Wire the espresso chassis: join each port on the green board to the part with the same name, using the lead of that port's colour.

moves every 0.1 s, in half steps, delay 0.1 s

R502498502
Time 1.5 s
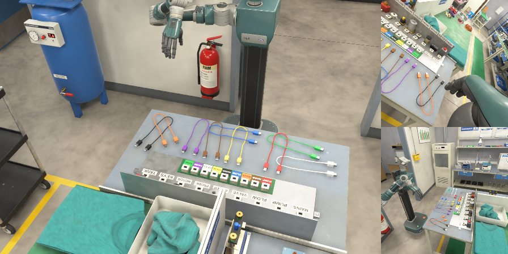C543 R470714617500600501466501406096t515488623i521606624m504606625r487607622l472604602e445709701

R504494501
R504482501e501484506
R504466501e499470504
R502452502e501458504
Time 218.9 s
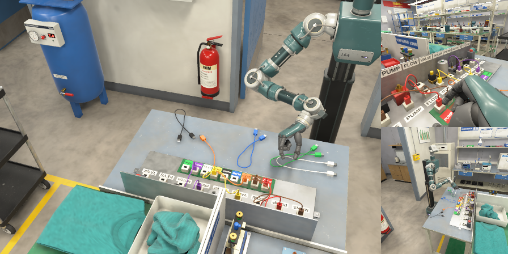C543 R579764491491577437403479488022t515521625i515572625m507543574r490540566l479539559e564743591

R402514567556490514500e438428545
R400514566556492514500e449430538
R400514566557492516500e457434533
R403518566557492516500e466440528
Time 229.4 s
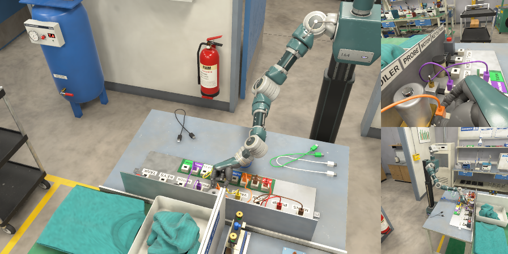C543 R510783468474575439407497536004t516534624i516560625m507545563r490543556l478542551e569738567

R504528504503500503500r500501499
R504530504i506465480l500500499
R506526503504500502500
R506528503
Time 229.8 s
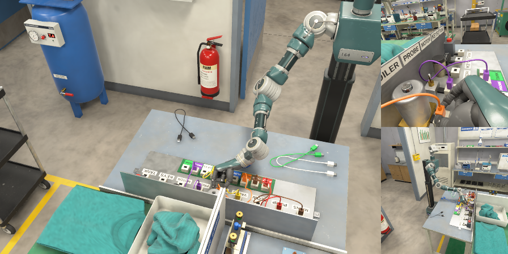C543 R511785468472574439407494536003t517535624i517561625m507545563r490543556l478542551e570739567

R504528504
hold
hold
R503512503
R503498500
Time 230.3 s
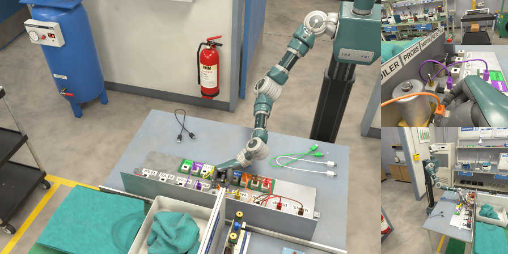C543 R511785468471574439407493536003t518535623i517561625m507545563r490543556l478542551e570739567

R503494500
R503490500
hold
Rt505535482i507465481
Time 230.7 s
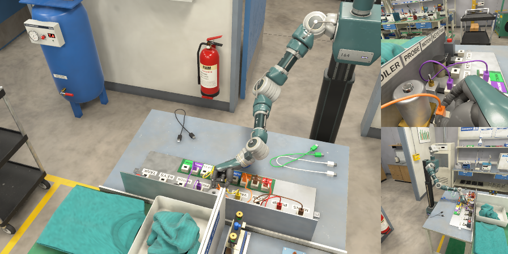C543 R511784468472576441407494536003t516535624i516561625m507545563r490543556l478542551e570739567

R503492503
hold
R504496502
hold
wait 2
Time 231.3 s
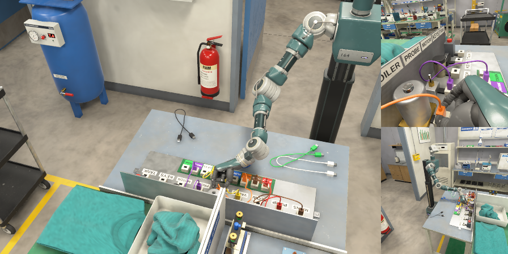C543 R511784468472575441407494536003t516535624i515561625m507545563r490543556l478542551e570739567

Rt504531486i506469485
Rt501514495i502486495
Rt500499500i500501500
Rt500499500
Rt500498500i500501500
Rt500498500i500501500
Rt500495500i500503500m500500501
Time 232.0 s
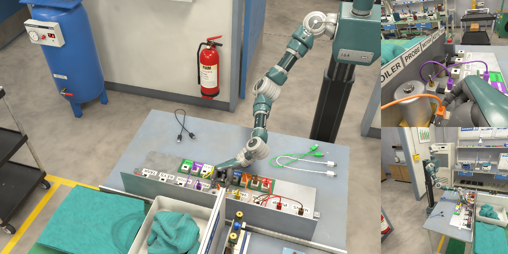C543 R511784468472575441407494536007t515533624i515564626m507545563r490543556l478542551e570739567

Rt500494500i500505499m500499505r500499502l500499501
Rm500499504r500498506l500498505
Ri500501500m499499507r500498504l500499504
Rt500499501m499500506r500498506l501499506
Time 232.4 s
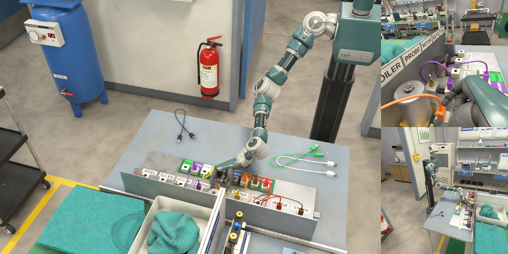C543 R511784468472575441407494536014t515527624i515569625m507544567r490542559l478540554e570739567

R503490506m500500503r500499505
R505478512m500500502r500499505l501499504
R506460516m500500502r500500502l500500502
R509446519r500500501l500500501
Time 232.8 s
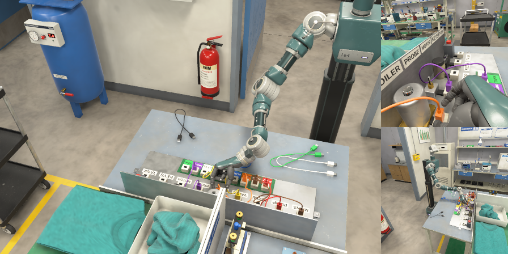C543 R511781469472575441407494536015t515526625i515568625m506543572r490540565l479539559e569739568

R510426523
R512412525
R512410522e472482520
R509420516
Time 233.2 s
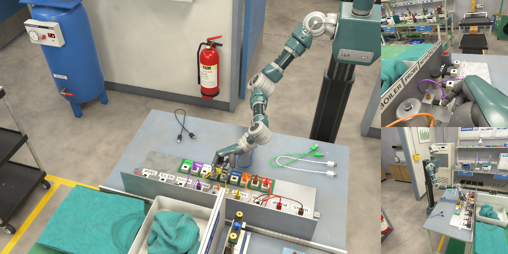C543 R513766473472575441407494536014t515526625i515568625m506543574r490540566l479539559e565739574

R505448512
hold
R504496502
hold
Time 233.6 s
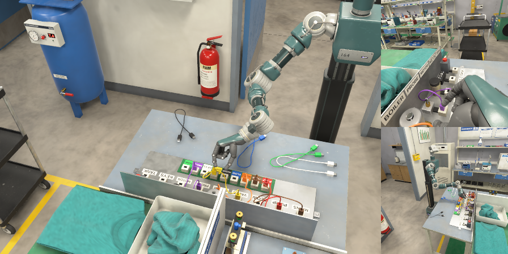C543 R513758475472576441407494536014t515526625i515568625m506543574r490540566l479539559e562736576

R503498500500500503500
B500497500
B500491500
B500483500
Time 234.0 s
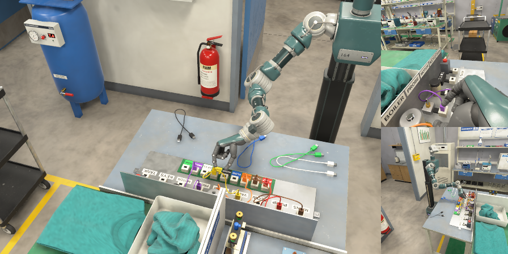C543 R513757475471575441407493536014t515526625i515568625m506543574r490540566l479539559e562736576

B500475500
B500468499
B500462499
B500457499
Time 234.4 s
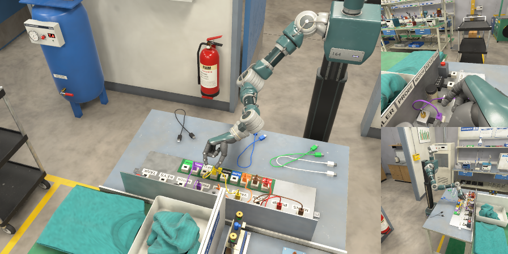C543 R502758479471575441407493536014t515526625i515568625m506543574r490540566l479539559e553736579

B500453500
B501449499
B501447499
B500446499
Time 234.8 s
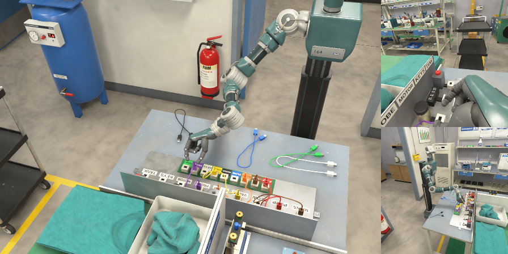C543 R484758485471575441407493536014t515526625i515568625m506543574r490540566l479539559e535736585

B500446499
B500447499
B500450499
B500454500
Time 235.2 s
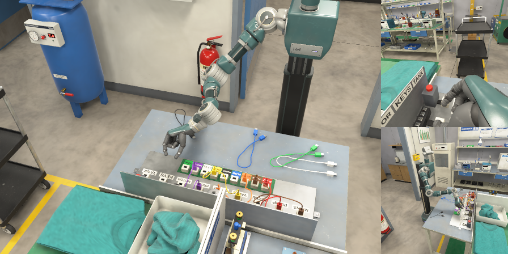C543 R462758493471575441407493537014t515526625i515568625m506543574r490540566l479539559e514736593

B500458500
B500463499
B500469499
B500477499
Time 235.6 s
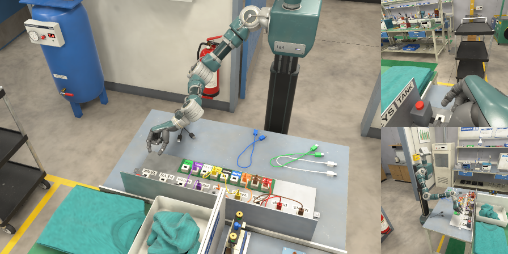C543 R447758499471575441407493537014t515526625i515568625m506543574r490540566l479539559e498736599

B500484500
R504498502500500500500 B500492500
hold
hold
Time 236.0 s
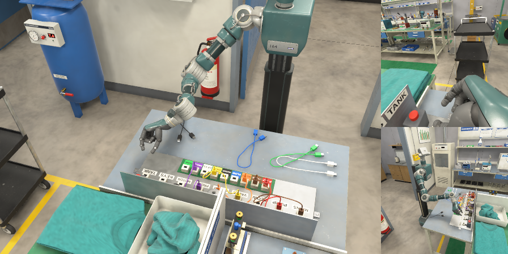C543 R441758501471575441407493537014t515526625i515568625m506543574r490540566l479539559e491736601

hold
hold
hold
R501498501
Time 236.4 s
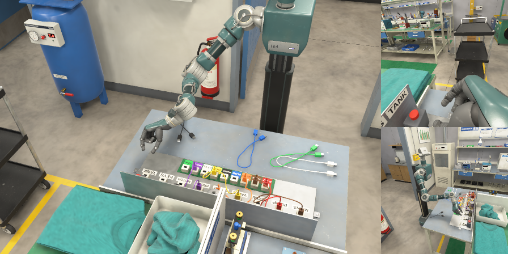C543 R441758501471575441407493537014t515526625i515568625m506543574r490540566l479539559e491736601

hold
hold
R501496501500498500500
R501486501504486499500t500495500i500504500
R501472507510470496500
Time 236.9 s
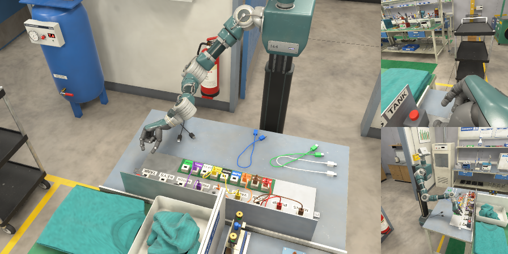C543 R441757501472576441407493536015t515526625i515568625m506543574r490540566l479539559e491736601

R504456516513452491500
R506448524515438486500
R514448536517428489500
R521458546519426497500e447440578
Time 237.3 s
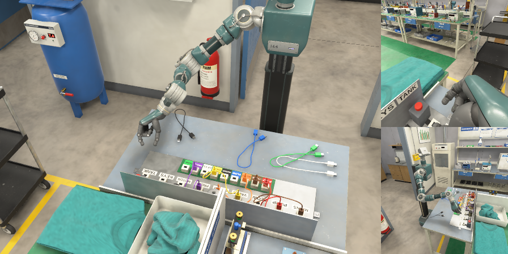C543 R442750504498582443400498501021t515521625i515572625m506543574r490540566l479539559e483731610

R528472551520426504500
R530482554518426508500
R532494555518426511500
R530500554516428512500
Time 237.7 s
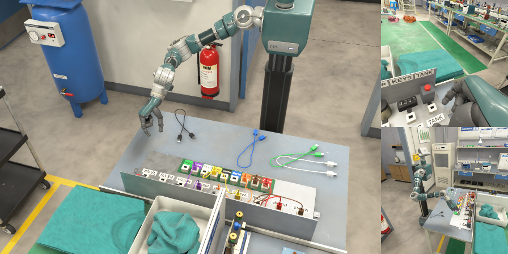C543 R448745515522589460413499451021t515521625i515572625m506543574r490540566l479539559e474719625

R530508554516428515500
R533512554515426516500
R533518554512426516500
R532520552509428519500
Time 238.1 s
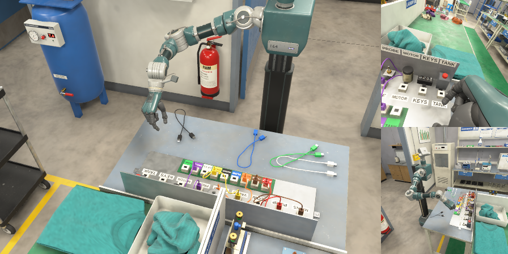C543 R454747526527595483448500415021t515521625i515572625m506543574r490540566l479539559e471711635

R533524551506428521500
R533526551503426521500
R533530551502426520500
R532534549501428521500
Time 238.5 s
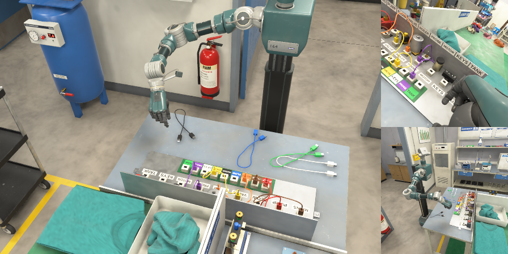C543 R460752537518598499496499400021t515521625i515572625m506543574r490540566l479539559e471708641

R531536548496428522500
R531540548495426521500
R528544545491426519500
R525546542489428518500
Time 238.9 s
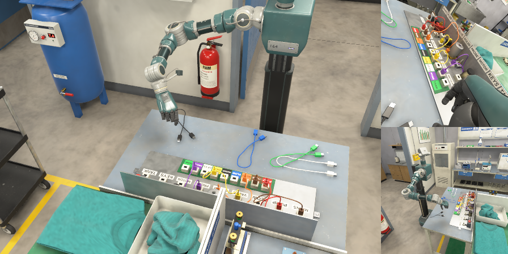C543 R466760547503600501546500411021t515521625i515572625m506543574r490540566l479539559e471707645

R524550541488428516500
R521554538487428515500
R518558532484428512500
R513558526483432511500
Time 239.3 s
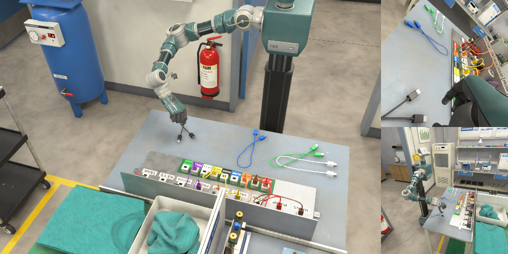C543 R469771554494599491583500445021t515521625i515572625m506543574r490540566l479539559e473711646

R509554519486448508500
R507544513491464505500
R505532506497480503500
R504520502
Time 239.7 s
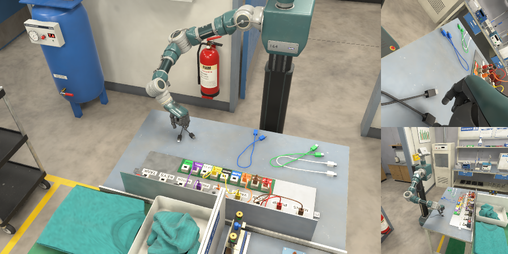C543 R471781557495598480597500476021t515521625i515572625m506543574r490540566l479539559e475717644

R501510501
hold
hold
hold
R500516492500496500500
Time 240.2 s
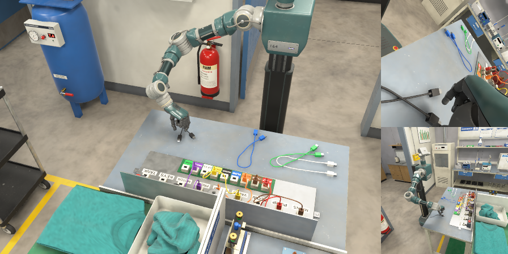C543 R471783557495598480597500477021t515521625i515572625m506543574r490540566l479539559e475719643

R498534486499492499500t500502500i500499500
R501540486i500498500
R500532494
R503524500
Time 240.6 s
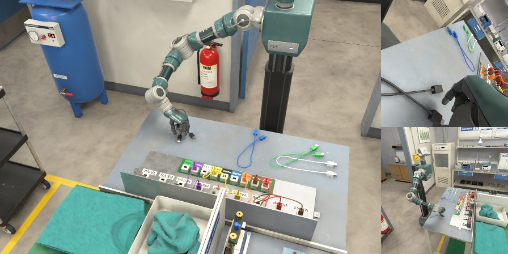C543 R470789555497598480598499480020t515522625i515571625m506543574r490540566l479539559e477724639

R503516503t500502500i500498500e500502494
R504510502t500505499i500496499
R501504501t500502500i500498500
R503502500
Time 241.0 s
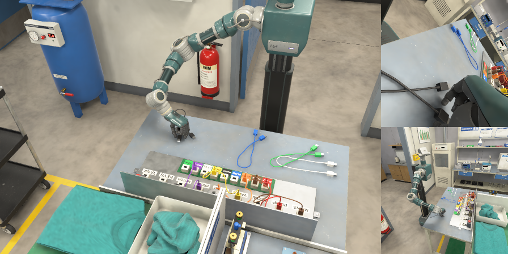C543 R470793555497598480598499480017t515524625i516569625m506543574r490540566l479539559e477725638

Rt500503500i500499500
Rt500505500i500495500
Rt500506500
Rt500506500i500496500
Rt500507499i500495500
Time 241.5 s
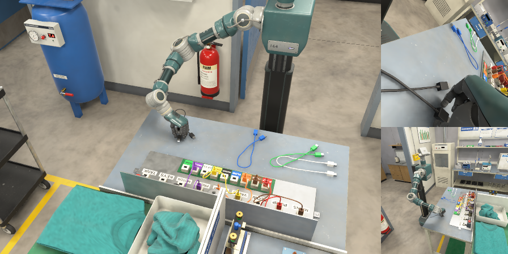C543 R470793555496598480598500480013t515526625i516565625m506543574r490540566l479539559e477725638

R506502500500498500500t500508499i500495500
Rt500508499i500495500
Rt500505499i500495500
Rt501506498i501495498
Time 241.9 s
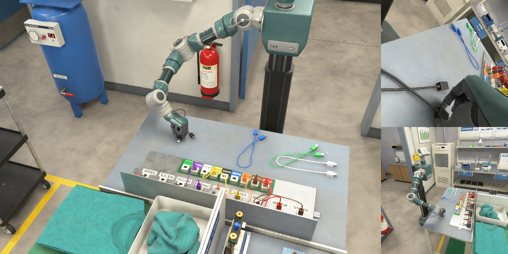C543 R470793555496598480598500481007t515530625i516560626m506543574r490540566l479539559e477725638

Rt501511497i501491497m500500498r500500498l500500498
Rt501515495i502488495m500500497r500500497l501500497
Rm500500497
Rt501515496i502487496m500500497r500500497l501501497
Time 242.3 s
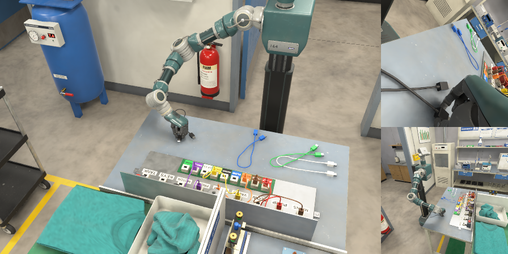C543 R470793555496598480598500481005t515531625i516559625m506543572r490540564l479539558e477725637

Rt502514496m500500497r500500497
hold
Rt502513496i502489496m500500497r500500497l500500498
R501496501t501511497i501491497m500500497l500500498
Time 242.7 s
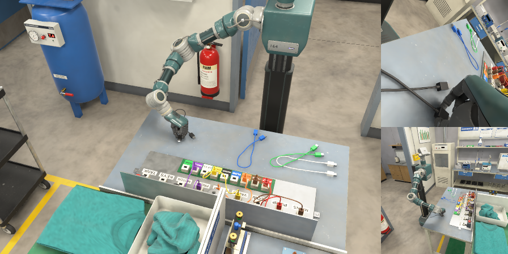C543 R470793555496598480598500481005t515531624i516559626m506544569r490540561l479540555e477725637

R499488501500504500500t501510497i501492497m500500497r500501497l500500498
R493478498499514501500t501508498i501494498m500500497l500501498
R487474495496528501500t501506499i501496499m500501499r499502499l500501500
R479478492494546503500t501505499m500500501r499501501l500500501
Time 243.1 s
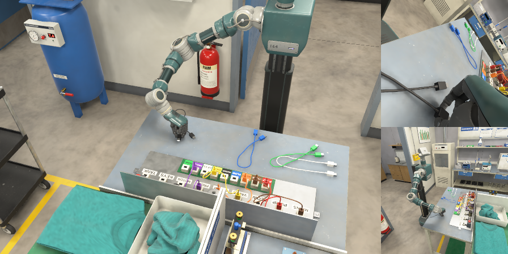C543 R469791555496598480597500477006t515531624i516560625m507544565r491541558l479540552e477724639

R475486490493562504500m500500502r500500502
R474490489491568505500m500500502r500500502l500499502
R474494486491570505500
R472500485493570507500
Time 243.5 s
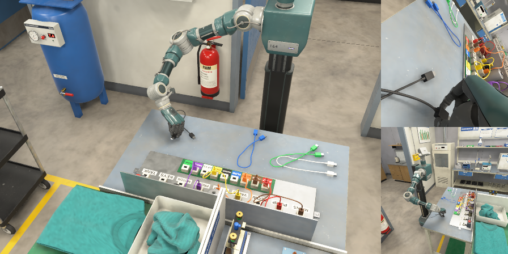C543 R464788553485597479581500442006t515531625i516560626m507544566r490541559l478540554e476719647

R474506486493570507500
R477510486494566508500
R481514488494562508500t501506499i501494498m500500501
R486514488495550507500
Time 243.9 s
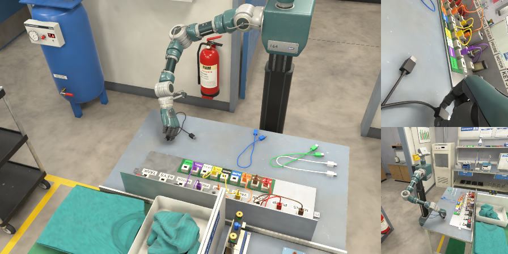C543 R457789550471595486545501411006t515531625i516560626m507544567r490542560l478540554e476715652

R492518494496536504500i500494498
R494516497500520503500i500495499
R499512499500508503500
R503506500498502510500
